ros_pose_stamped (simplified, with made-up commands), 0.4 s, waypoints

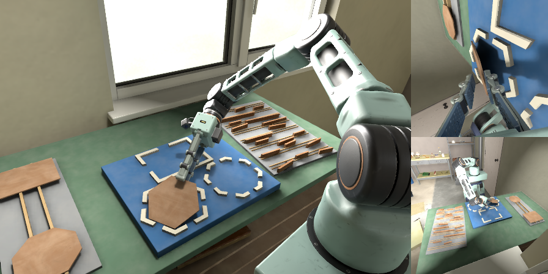R 458 11 88, -35 80 -49, 20 -44 -87, 22. Base. Camera -25 387 620, 61 -57 -55, -66 -75 4
pose: {position: {x: 0.4578, y: 0.0108, z: 0.0881}, orientation: {x: -0.843, y: -0.181, z: 0.101, w: 0.497}}
gripper: {position: 0.0220}
base: {forward: 0.0000, left: 0.0000, turn_left: 0.000}

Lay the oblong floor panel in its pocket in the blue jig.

pose: {position: {x: 0.4642, y: -0.0024, z: 0.0625}, orientation: {x: -0.871, y: -0.189, z: 0.087, w: 0.444}}
base: {forward: -0.0002, left: 0.0000, turn_left: 0.000}
